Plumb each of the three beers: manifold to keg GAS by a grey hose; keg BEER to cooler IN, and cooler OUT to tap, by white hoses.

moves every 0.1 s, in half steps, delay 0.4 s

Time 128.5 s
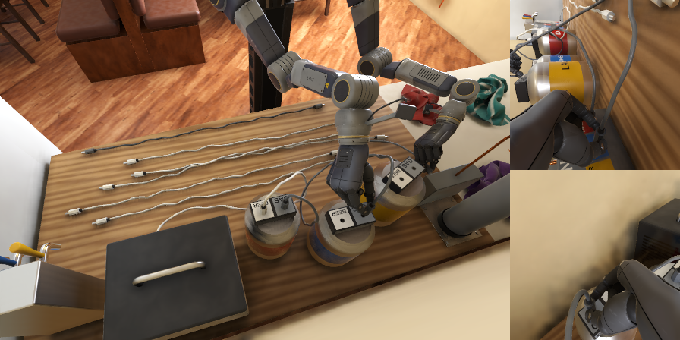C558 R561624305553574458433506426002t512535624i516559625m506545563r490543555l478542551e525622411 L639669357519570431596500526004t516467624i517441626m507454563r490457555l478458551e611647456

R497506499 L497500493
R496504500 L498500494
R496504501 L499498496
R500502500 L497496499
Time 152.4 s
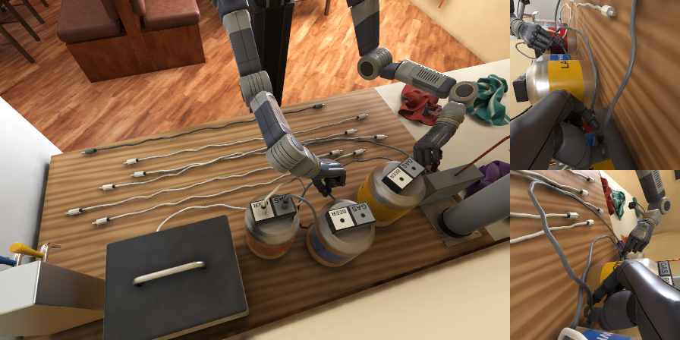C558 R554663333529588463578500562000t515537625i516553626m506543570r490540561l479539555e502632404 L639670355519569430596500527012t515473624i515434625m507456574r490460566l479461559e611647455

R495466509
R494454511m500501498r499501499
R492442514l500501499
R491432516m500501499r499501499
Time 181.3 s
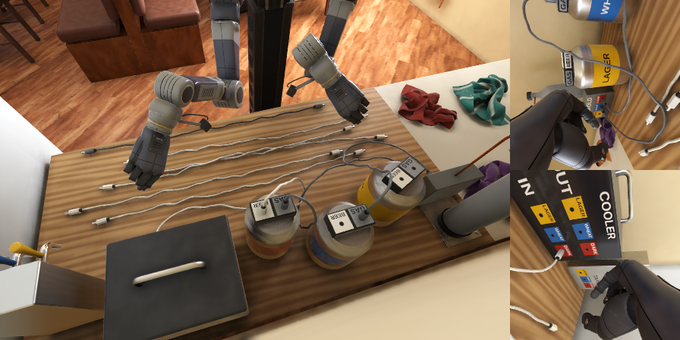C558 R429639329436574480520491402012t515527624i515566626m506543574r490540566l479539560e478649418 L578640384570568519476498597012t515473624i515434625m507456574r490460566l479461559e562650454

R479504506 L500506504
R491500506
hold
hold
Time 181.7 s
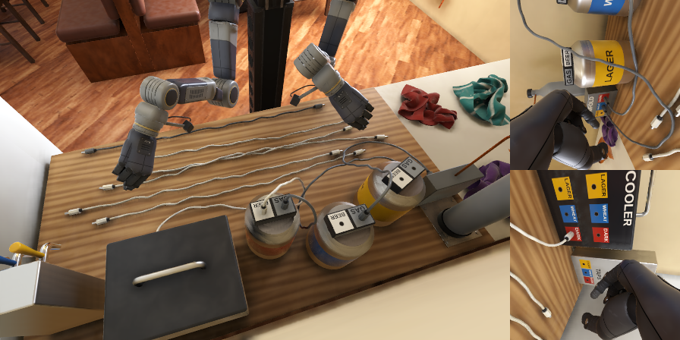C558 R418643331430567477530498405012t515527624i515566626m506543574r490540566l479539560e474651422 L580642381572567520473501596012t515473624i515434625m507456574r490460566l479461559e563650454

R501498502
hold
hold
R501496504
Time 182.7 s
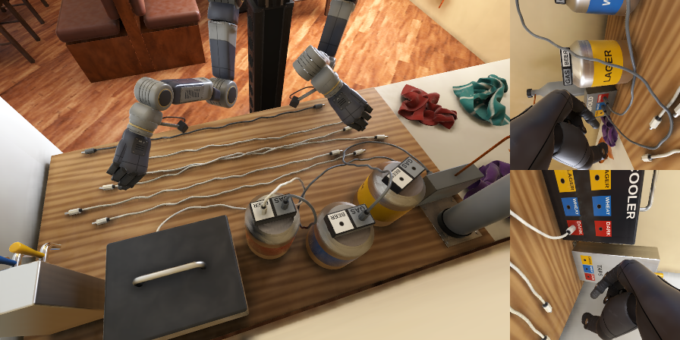C558 R415643331430567477530498405012t515527624i515566626m506543574r490540566l479539560e473651422 L580643381572567520473501596012t515473624i515434625m507456574r490460566l479461559e563651455

B506471499
B508459499
B510454499
B510455499
B508462499
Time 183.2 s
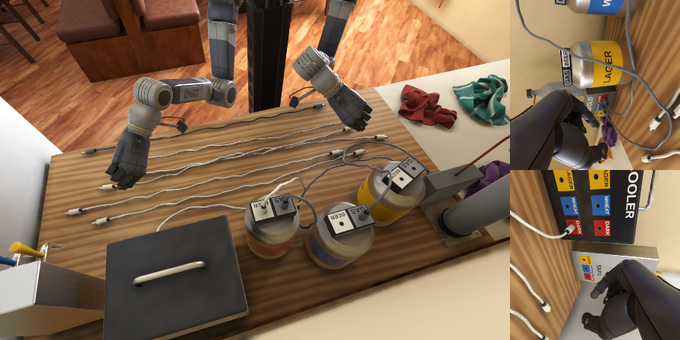C558 R414643331429567476530498405012t515527624i515566626m506543574r490540566l479539560e471651420 L579643380572567519473502596012t515473624i515434625m507456574r490460566l479461559e561651454

B505474500
B502489500
hold
hold
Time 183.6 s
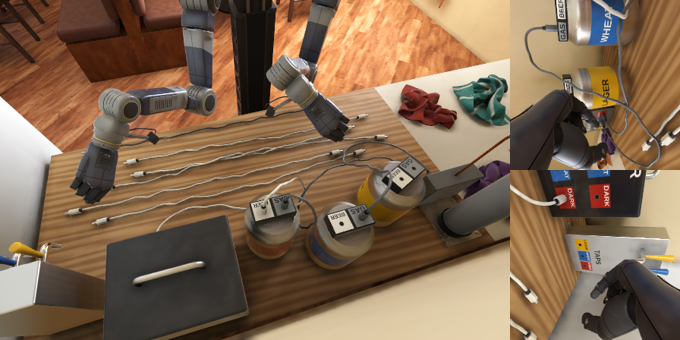C558 R395644321430567477529498404012t515527624i515566626m506543574r490540566l479539560e453651411 L560643370572566519473501596012t515473624i515434625m507456574r490460566l479461559e543651444

hold
hold
R494502500500500500500
hold
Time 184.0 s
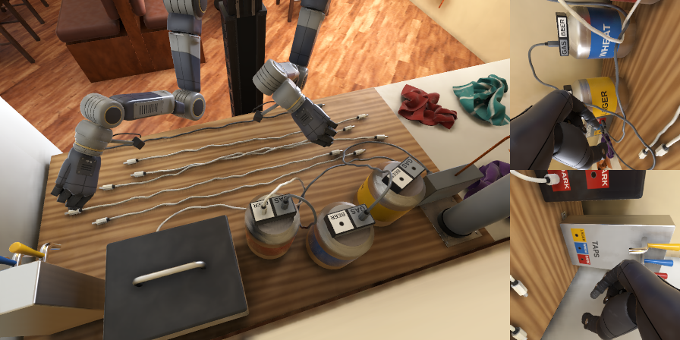C558 R389643318430567477529498404012t515527624i515566626m506543574r490540566l479539560e447651408 L554643367572566519473501596012t515473624i515434625m507456574r490460566l479461559e537651441

hold
hold
hold
R500514500 L500512500
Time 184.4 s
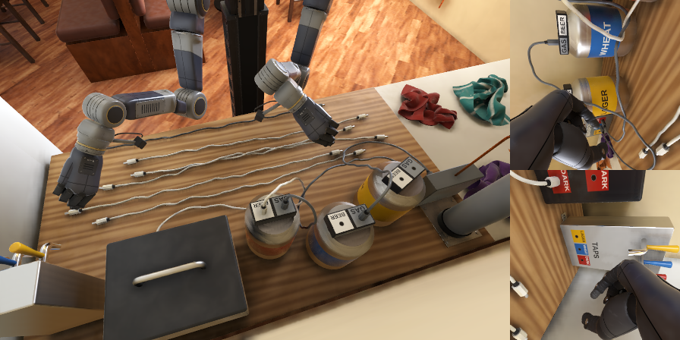C558 R389644318430567477529498404012t515527624i515566626m506543574r490540566l479539560e447651408 L554643367572567519473501596012t515473624i515434625m507456574r490460566l479461559e537651441

R498530501 L498526501
R497548499 L498542501
R499562498 L499554498
R502568499 L500558500
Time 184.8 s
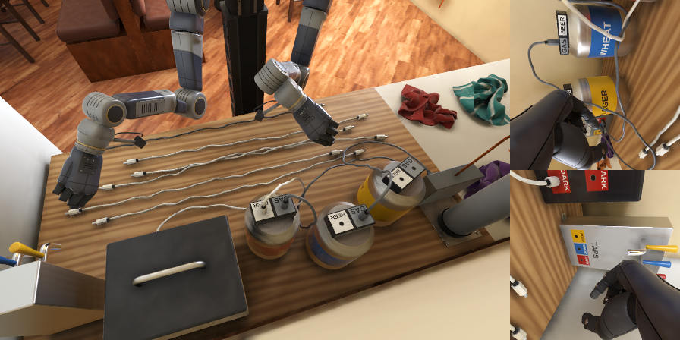C558 R389643318429567477529498404012t515527624i515566626m506543574r490540566l479539560e447651408 L555643367572567519473501596012t515473624i515434625m507456574r490460566l479461559e537651441

R502564499 L501556502
R501552502 L501546502498500501500
R501540502 L501536502
R501528502 L501526502
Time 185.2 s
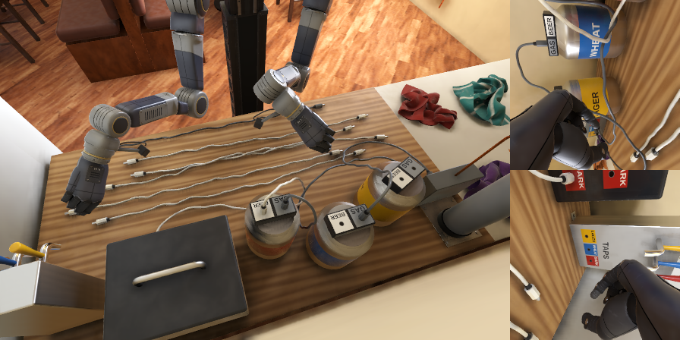C558 R389654317429567477529498404012t515527624i515566626m506543574r490540566l479539560e448654412 L554652367572566519473501596012t515473624i515434625m507456574r490460566l479461559e539653444

R501518502 L501516502
hold
R501500504
hold
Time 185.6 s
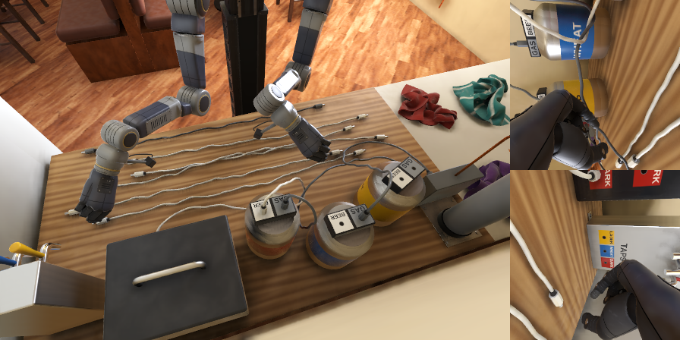C558 R389666317429567477529498404012t515527624i515566626m506543574r490540566l479539560e449656417 L554663366572567519473502596012t515473624i515434625m507456574r490460566l479461559e541655448

hold
R501510502
R500524504
R500534504
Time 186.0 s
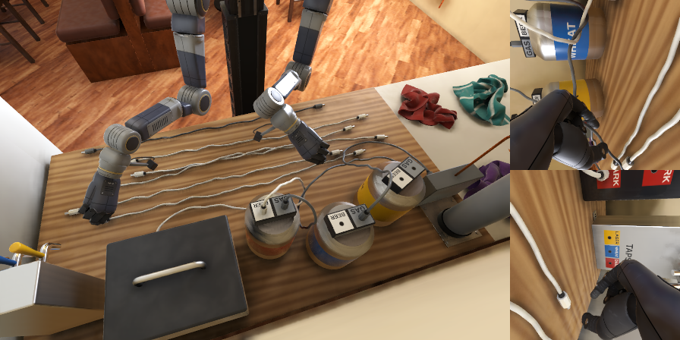C558 R389669317429567477529498404012t515527624i515566626m506543574r490540566l479539560e449656418 L554665366572567519473502596012t515473624i515434625m507456574r490460566l479461559e541656449

R500536504
R501532504
R501526504t500505500i500495500
R501518502
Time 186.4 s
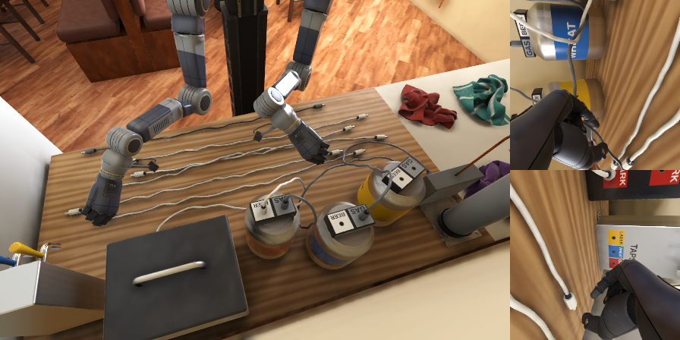C558 R388673317429567477529498404012t515527624i515566626m506543574r490540566l479539560e449657419 L554665366572567519473502596012t515473624i515434625m507456574r490460566l479461559e541656449

R501510502t500505500i500494500
R501504502t501505500i501494500
Rt501501499i501498499
Rt502512496i502488495m500500498r500500498l500500499
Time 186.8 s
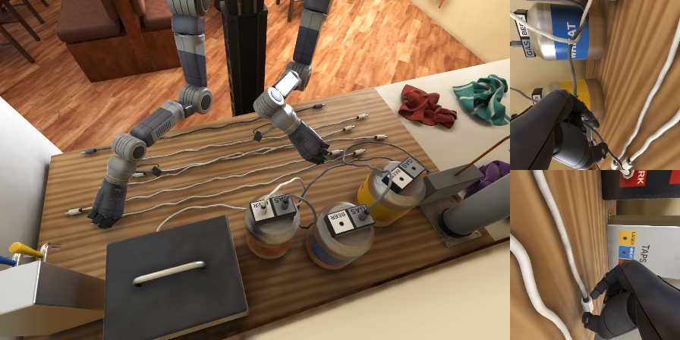C558 R388680318429567477529498404009t515530625i515564626m506543574r490540566l479539560e450658421 L554665366572567519473502596012t515473624i515434625m507456574r490460566l479461559e541656449

Rt503524491i504477490m500500497r500500497l501500497
Rt504531487i505471486m500500497r500500497
Rm500500497r500500497l501501497
R501498502t504529487m500500497r500500497
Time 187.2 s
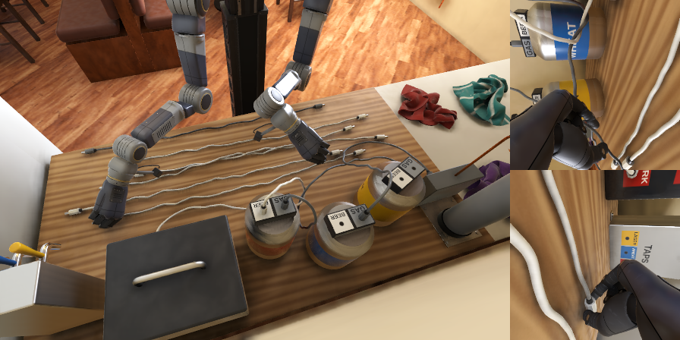C558 R388681318429567477529498404004t515532624i516560625m506543574r490540566l478539559e450658421 L554665366572567519473502596012t515473624i515434625m507456574r490460566l479461559e541656449

R496488500i505471486m500500497r500500497l500500498
R487476499m500500497r500500497l500500498
R477460496t503521492i503478491m500500497l500501498
R469448493t503513496i503485495m500500497r500501497l500501498
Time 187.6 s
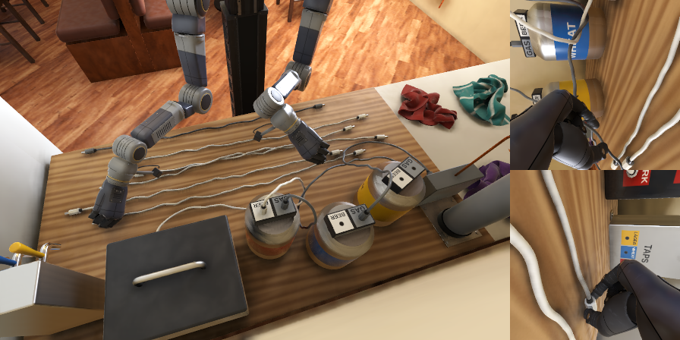C558 R388681317429567477529498404002t514534624i517559625m506543570r490540562l479540556e450658421 L554665366572567519473502596012t515473624i515434625m507456574r490460566l479461559e541656449

R458436486t502512496i502486495m500500497l500501498
R448428484t502512496m500500497r500501498l500501498
R441426482m500501498
R439426481
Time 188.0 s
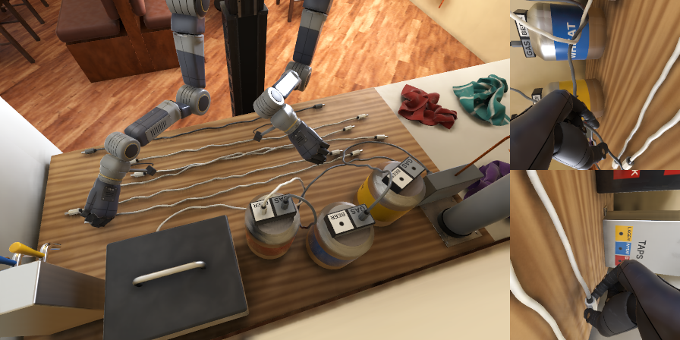C558 R384675316429567477530498404002t515534624i516560625m506544567r490540559l479540553e448657419 L554665366572567519473502596012t515473624i515434625m507456574r490460566l479461559e541656449

R447428484t502513496m500501499r499501499
R456432487
R466440490r500502499
R473446491
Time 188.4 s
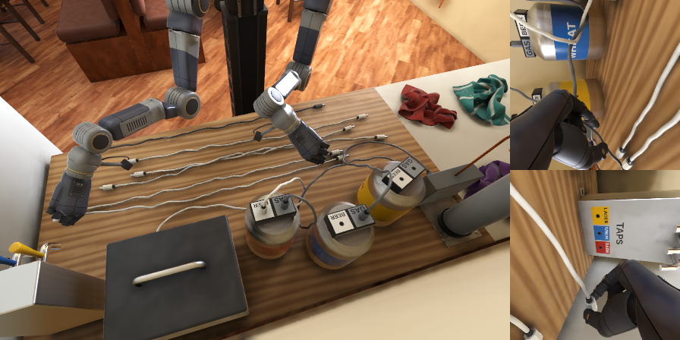C558 R372660312429567477529498404004t515533624i516560625m507544563r490541557l478541551e442651409 L554665366572567519473502596012t515473624i515434625m507456574r490460566l479461559e541656449

R478456494
R483466496
R488476498
R493482498
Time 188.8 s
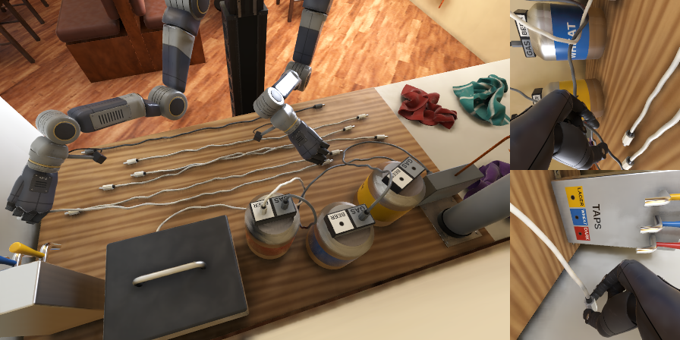C558 R363646309430567477529498404004t515533624i516560625m507545563r490543556l478542551e434642400 L554665366572567519473502596012t515473624i515434625m507456574r490460566l479461559e541656449

R496490501
hold
hold
L501512502500498500500
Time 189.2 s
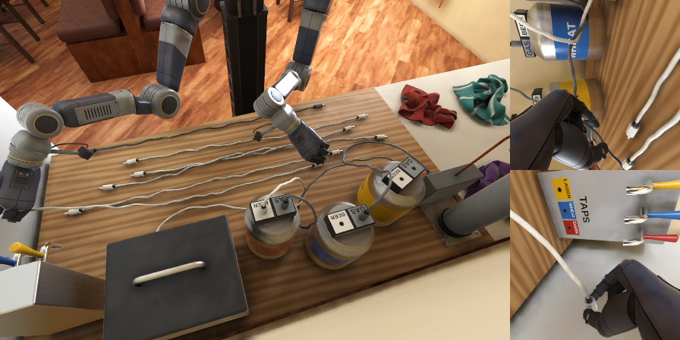C558 R359640307429567477530498404004t515533624i516560625m507545563r490543556l478542551e430637397 L554665366572567519473502596012t515473624i515434625m507456574r490460566l479461559e541656449

L501526504500496500500
L501536504500496500500
L500540504501496502500
L499540503
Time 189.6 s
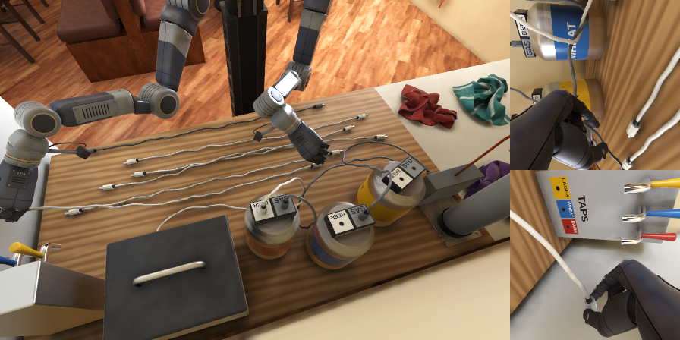C558 R359639307429567477530498404004t515533624i516560625m507545563r490543556l478542551e429636396 L554665366572567519473502596012t515473624i515434625m507456574r490460566l479461559e541656449

L501536502
L501530502
L501522504t500496500i500504500
L501516504t500495500
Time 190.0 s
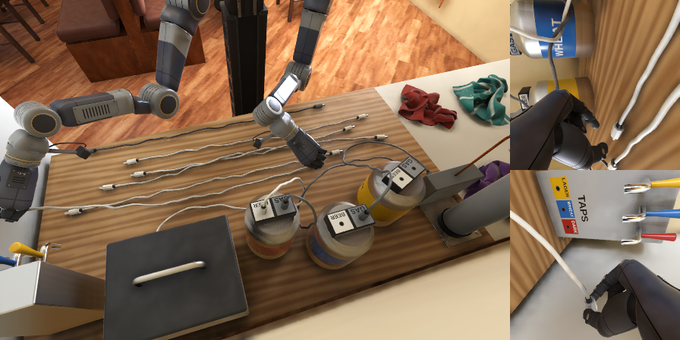C558 R359639307429567477530498404004t515533624i516560625m507545563r490543556l478542551e429636396 L553674367571567522470501595012t515473624i515434625m507456574r490460566l479461559e541656450

L501510502i500505500
L501504502t500496500i500505500
Lt501496500i501505500
Lt501500500i500503500
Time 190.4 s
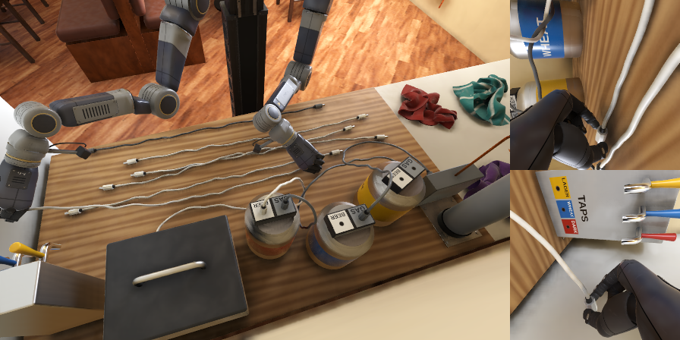C558 R359639307429567477530498404004t515533624i516560625m507545563r490543556l478542551e429636396 L553680367571567522470501595009t515471624i515436625m507456574r490460566l479461559e542657451

Lt502489497i502513496m500500499r500500499l500499499
R503496501 L503502503500498500500t503478491i504523490m500500497r500500497l500500498
Lt504470487i506530485l501500497
L501502504500500500500m500500497r500500497l501500497
Lt504470487i506530485m500500497r500500497
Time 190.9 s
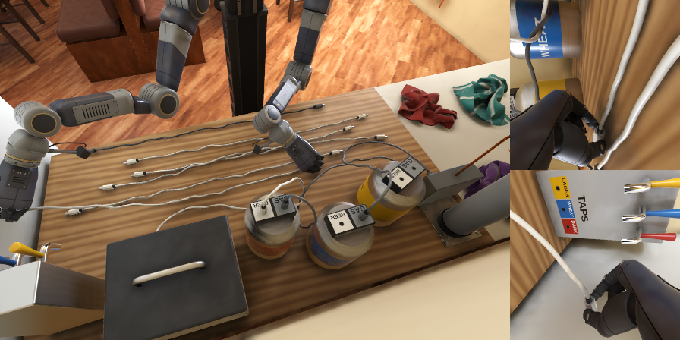C558 R359639307429567477530498404004t515533624i516560625m507545563r490543556l478542551e429636396 L553681367571567521470502595005t514468625i515439626m507456574r490460566l479461559e542657451

Lm500500497r500500497l500500498
R503498503 L501500502m500500497r500500497l500500498
R515500505501498502500 L496488501499498503500
R528504506501494502500 L491472499496496506500m500500497r500499497l500499498
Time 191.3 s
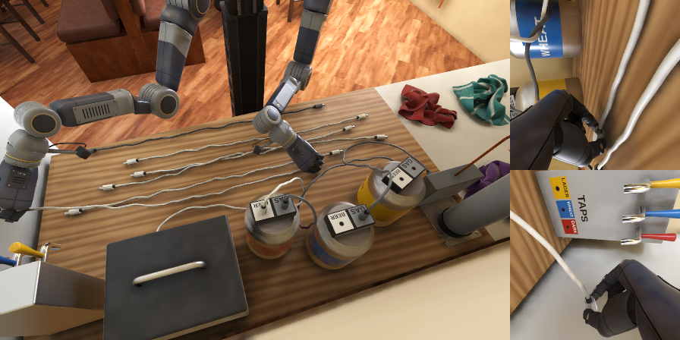C558 R359639307429567477530498404004t515533624i516560625m507545563r490543556l478542551e429636396 L553681367571567522469502595002t514466624i516441625m507456571r490460563l479461556e542657451

R535504508501488504500 L488462498489492511500t503477491i504523490m500500497l500499498
R538506509504480505500 L490460495482488515500t502486495i502515494m500500497r499499498l500499498
R542506509505474507500e511516513 L493458494477484518500t502486496i502514495m500500497r499499498
R547508511505470507500e514518514 L494454491476484520500m500499498l500499499
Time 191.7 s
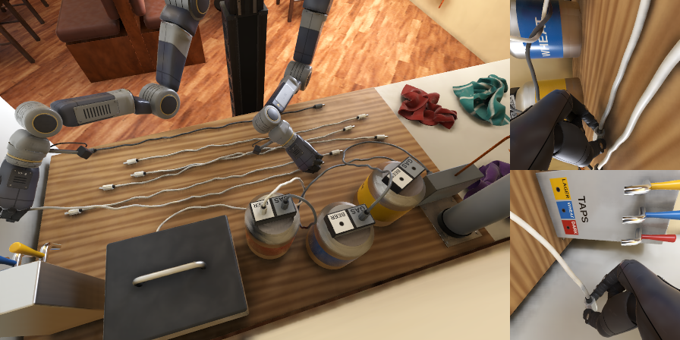C558 R360639307429567477530498405004t515533624i516560625m507545563r490543556l478542551e430637397 L553680367571567522469502595002t514466624i516441625m507456567r491460559l479461554e542657451

R556510512505470507500 L494452490476484520500r500499499
R563508512506470509500 L495448487474482521500
R566510510506470509500 L497444486474482521500
R571510511504470509500 L498438484476484520500
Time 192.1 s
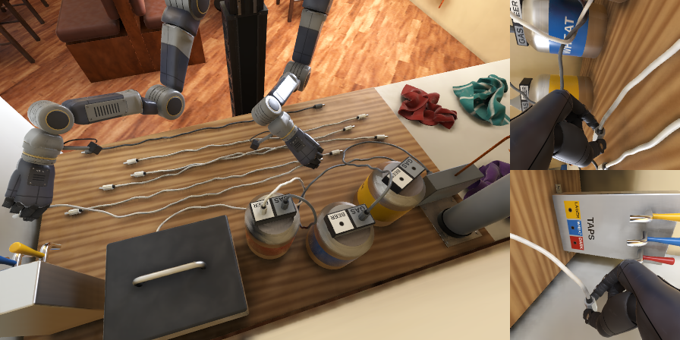C558 R370641308431564466546503411004t515533624i516560625m507545563r490543556l478542551e433642400 L550671365560578517459511590003t514467624i516440625m507456563r490458556l479459551e540655448

R573510512503470507500 L497436482476484520500
R573510512505470507500 L498434477476482520500
R573510512506470509500 L498432477476482520500
R575512511506470509500t502515495i503485495 L497430475476482520500
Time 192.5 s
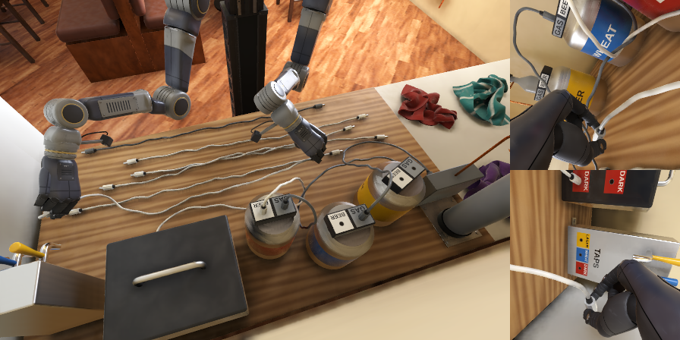C558 R382643310435562455563509422004t515533624i516560625m507545563r490543556l478542551e436646404 L548661361546588509446519582004t514467624i517440626m507455562r490458556l478459551e538653445

R576512513505470507500t501514496i502487496 L498428473474484521500
R576510513505470507500t502514496 L499428470474484521500e476462466
R576510513506470509500 L498430468476482520500
R575510511506470509500t503515495i502485495 L498432467476482520500t503485495i501514495r500499500l500499500
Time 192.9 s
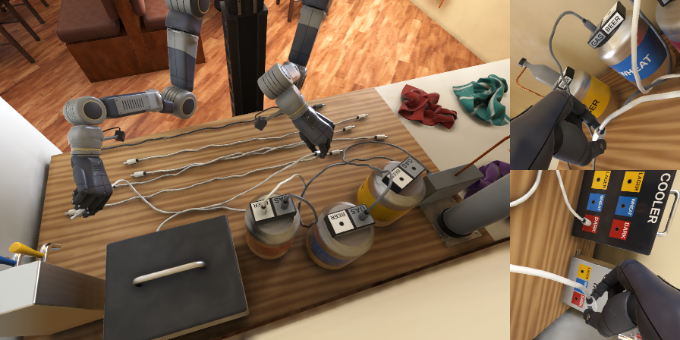C558 R400646312444559441579517442004t515533624i516560625m507545563r490543556l478542551e440651410 L547645355529595495431524568004t514467624i517440626m507455562r490458556l478459551e533646436

R575512509505470507500t503514495i502487495 L499434464476484520500
R575510509505470507500t503515495i502485495 L499438460474484521500
R573510510506468509500t503514495i502487495 L499446453474482521500
R570510509504470509500t503516495i502486495 L502458450474482521500
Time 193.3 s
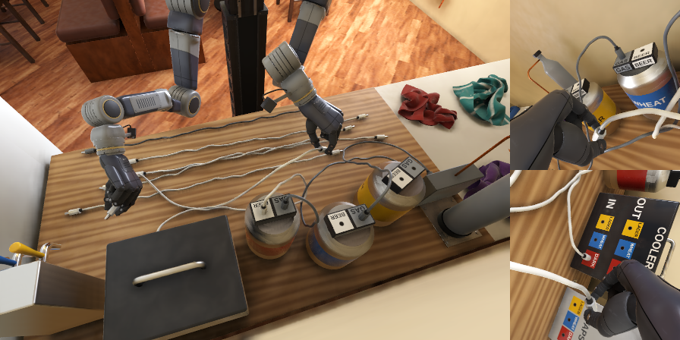C558 R415649314454558433588523459004t514533624i516560625m507545563r490543556l478542551e442653413 L546631348517597482421525556004t514467624i517440626m507455562r490458556l478459551e529640430

R567510506503470507500t504519494i503482493 L502472445474484521500
R561510502505470507500t504517494i503484494 L502484445476484520500
R551510497506470509500t503514496i502487496 L505496447476482520500t504484495i503515495
R541512495506472509500 L508506450476482520500t504481493i503518493
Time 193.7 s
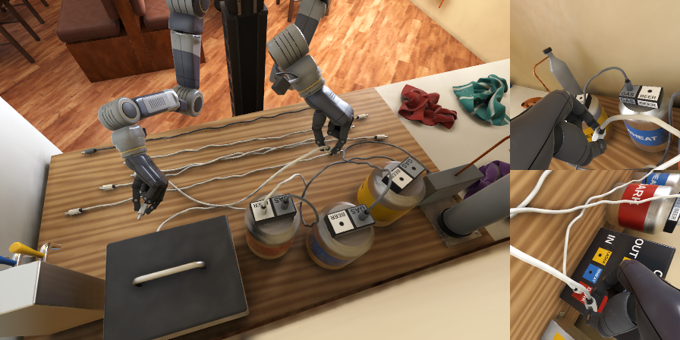C558 R434652315469559425594531485004t514533624i516559625m507545563r490543556l478542551e444654414 L545617336504593463410519538004t514467624i516440625m507455562r490457556l478458551e526628421

R531512492505476507500 L510510460478486520500t503484494i502515494
R521508487502478506500i502486495 L510512470479488517500t503485495i502514495
R511510483501484504500 L512516476484490513500
R505510479501490502500 L513518480488492509500
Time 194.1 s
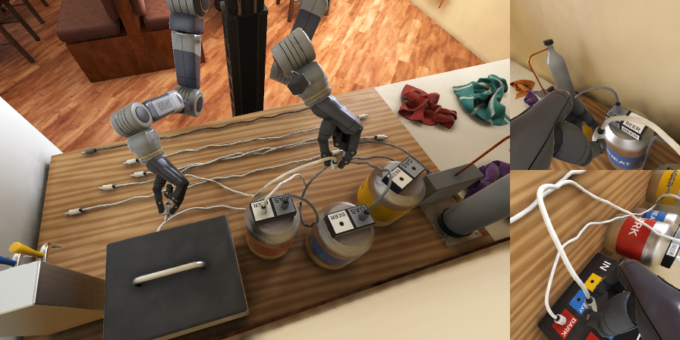C558 R446654315481559422593536505004t515533624i516559625m507545563r490543556l478542551e444653413 L545614324497586449404512524004t515467624i516440625m507455562r490457556l478458551e527624418

R503508481501494502500 L513514484493494505500
R501504487 L511510489497498503500
R502502495 L507504495
L503500501
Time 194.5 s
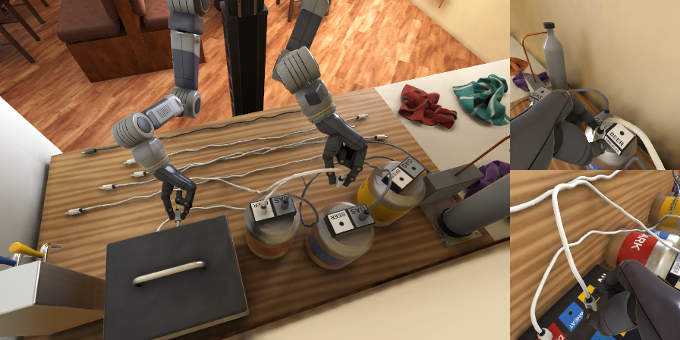C558 R451657312491561421589540521004t515533624i516560626m507545563r490543556l478542551e443651409 L547617316493577436401502514004t515467624i516440625m507455562r490457556l478458551e528624417

R501498502
hold
hold
hold
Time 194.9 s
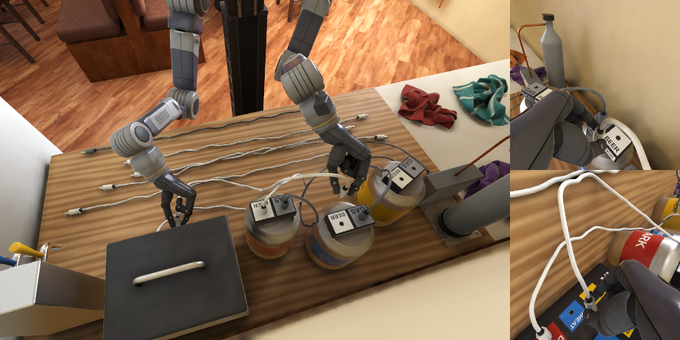C558 R451659308493561421588541524004t516533624i516560626m507545563r490543556l478542551e443649406 L549620312492574433401500511004t515467624i516440625m507455562r490457556l478458551e529624417

hold
R497502503503500501500 L499496498500496500500
R491510504504500500500 L499494492500492500500
R487518499505500502500 L499496487498488501500
R488522496507500502500t500513496 L499498486498484501500
R489522494505500502500 L498502479499482503500
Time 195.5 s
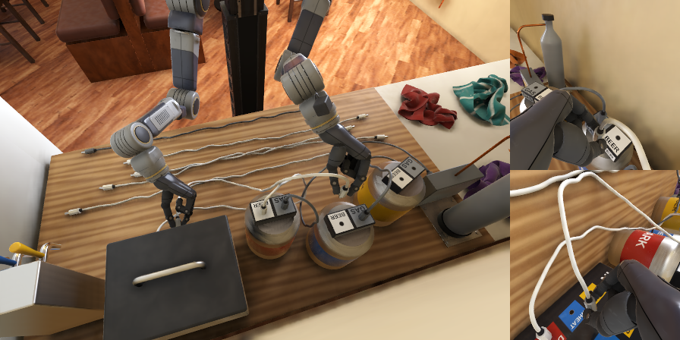C558 R451659308493561421588541523004t516533624i516560626m507545563r490543556l478542551e443649406 L549619312492574433401500511004t515467624i516440625m507455562r490457556l478458551e529624417

R491522493503500501500 L498504473499482503500
R494520491503500501500 L499506470499486503500
R496516489 L502510471498490501500
R502508488 L503512480498494501500
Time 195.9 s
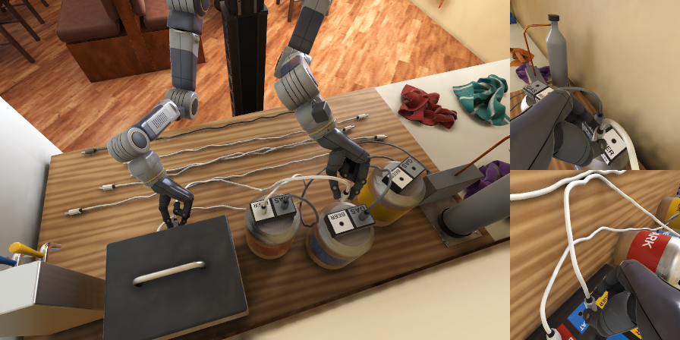C558 R449663308492564424588540525004t516533624i516560626m507545563r490543556l478542551e442648405 L548619309498574433400500503004t515467624i516440625m507455562r490457556l478458551e529619414

R505504491 L504514488
R506502493 L505514496498498501500
R505500496500500500500 L504510500
R502498499
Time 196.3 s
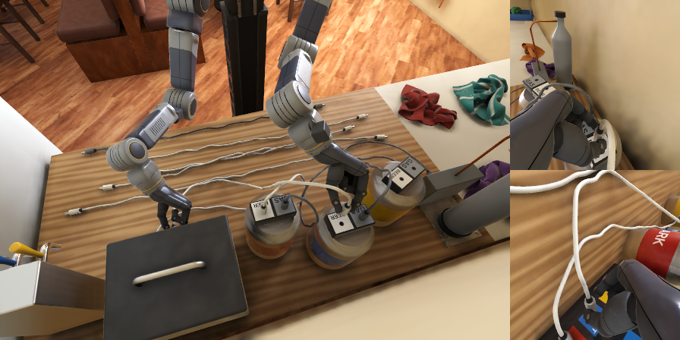C558 R447668305492566425588541526004t515533624i516560626m507545563r490543556l478542551e441647404 L548621302505573432400499491004t515467624i516440625m507455562r490457556l478458551e531607409

hold
hold
hold
hold
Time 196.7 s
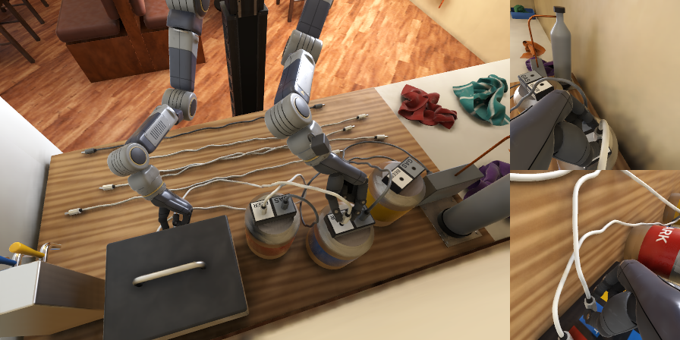C558 R448669303492566425588540526004t515533624i516560626m507545563r490543556l478542551e441646402 L549624299506573432401498490004t515467624i516440625m507455562r490457556l478458551e533604407

hold
L502498506
hold
Lt502485495
L502498506
hold
L502500506503500501500
